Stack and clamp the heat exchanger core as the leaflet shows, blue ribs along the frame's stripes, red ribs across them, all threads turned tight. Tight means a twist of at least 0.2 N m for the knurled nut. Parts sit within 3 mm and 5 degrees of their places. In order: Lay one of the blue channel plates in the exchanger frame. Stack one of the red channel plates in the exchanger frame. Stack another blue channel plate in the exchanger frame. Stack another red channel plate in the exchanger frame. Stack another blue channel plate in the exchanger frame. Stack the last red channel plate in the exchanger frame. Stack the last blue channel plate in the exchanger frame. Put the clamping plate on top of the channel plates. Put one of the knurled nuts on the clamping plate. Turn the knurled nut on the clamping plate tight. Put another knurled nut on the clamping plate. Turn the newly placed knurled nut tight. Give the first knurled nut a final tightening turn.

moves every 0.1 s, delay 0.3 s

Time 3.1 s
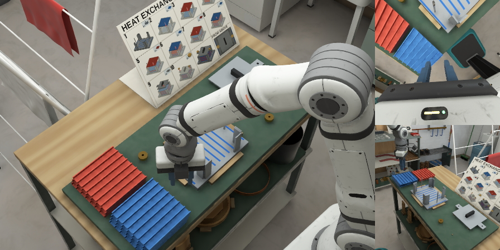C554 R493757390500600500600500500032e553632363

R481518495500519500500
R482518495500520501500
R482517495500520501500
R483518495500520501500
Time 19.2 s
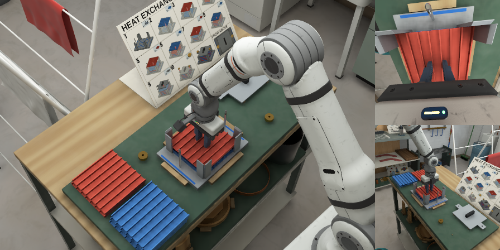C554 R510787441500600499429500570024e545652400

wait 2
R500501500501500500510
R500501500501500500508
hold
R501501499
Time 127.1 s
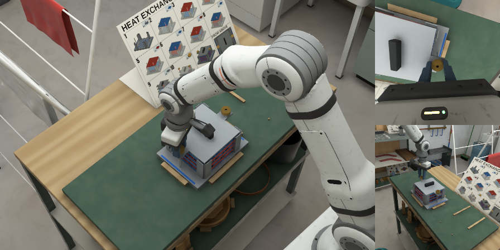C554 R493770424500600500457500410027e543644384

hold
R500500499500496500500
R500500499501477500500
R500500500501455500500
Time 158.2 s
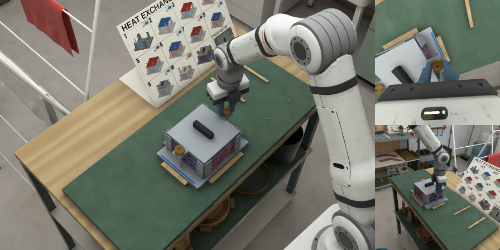C554 R527770458500600500594500535027e559645401

R500500500500556501500
R500500500500556501500
R500500500500556501500
R500500500500556501500
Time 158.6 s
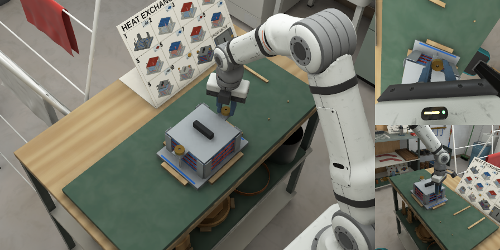C554 R527770458501600500587499451027e559645401

R500500500500556501500
R500500500500556501500
R500500500500556500500
R500500500500545500500
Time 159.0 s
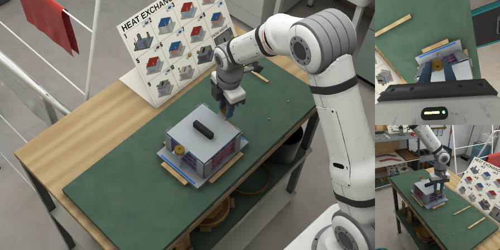C554 R527770458500600500529499404027e560645401

R500500500501524500500
hold
hold
hold
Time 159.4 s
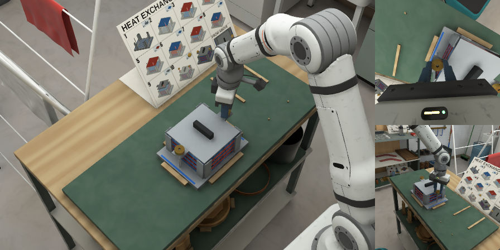C554 R526770458500600499468500405028e559646401

hold
hold
hold
R500501500
hold
hold
R500501500500501500523
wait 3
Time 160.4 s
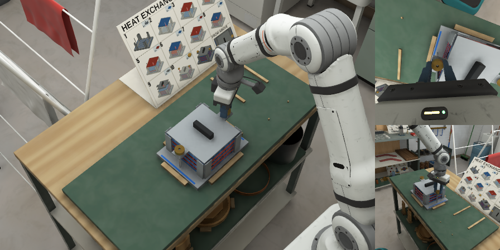C554 R526770458500600500462500408027e560645401

hold
hold
R500496500
R500490500
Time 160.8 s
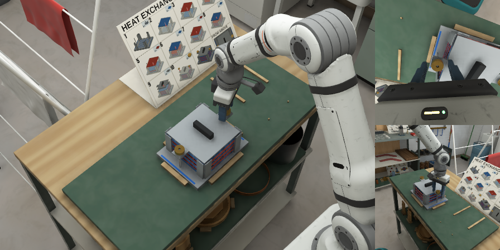C554 R526771458500600500461500408050e559646401

R501478499500499500500
R501465498500498500500
R504456493500495500500
R509454484500490500500
R515459475500485500500
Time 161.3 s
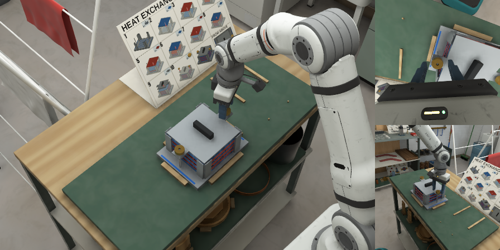C554 R527765458500600500462500408050e562642397

R519468469500482500500
R518479470499484499500
R513487478499488499500
R507494488500493499500
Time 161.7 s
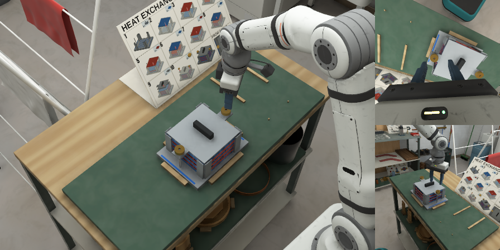C554 R531748450500600501476500403050e570633383

R503498495500497500500
hold
hold
hold
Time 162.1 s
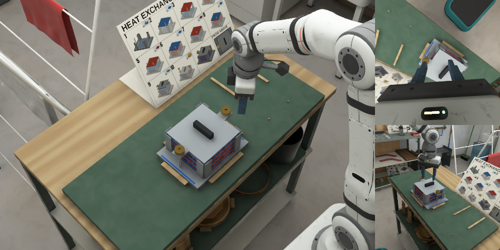C554 R535743443500600500491500400050e573630377

hold
hold
hold
hold
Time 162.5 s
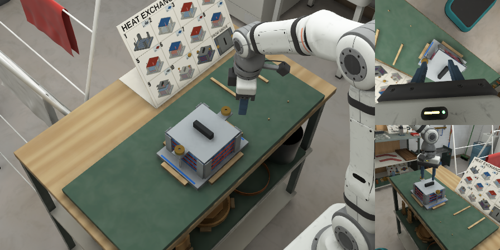C554 R535743442500600500491500400050e573630377

hold
hold
hold
hold
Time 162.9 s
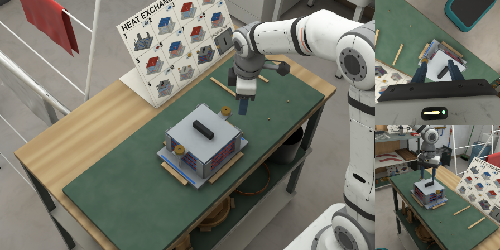C554 R535743442500600500491500400050e573630377

hold
hold
hold
hold
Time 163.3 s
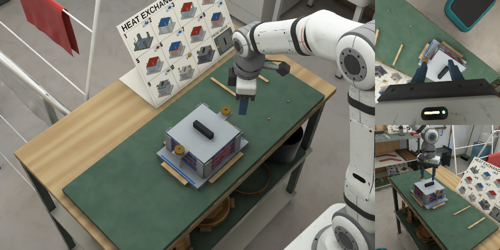C554 R535743442500600500491500400050e573630377

done
